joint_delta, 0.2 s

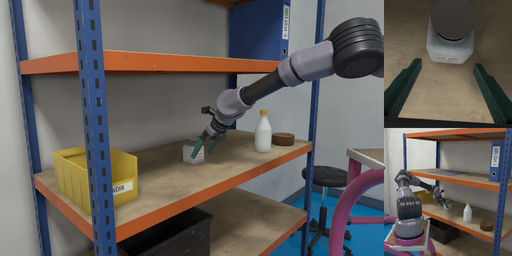R joints -110 73 -59 81 -103 -33 3, 460 667 52, 43 40 -81, 68 -73 0, 80. Camera -557 696 339, 98 1 -18, 1 -100 -1

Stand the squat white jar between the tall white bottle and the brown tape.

R539531497432492480533500
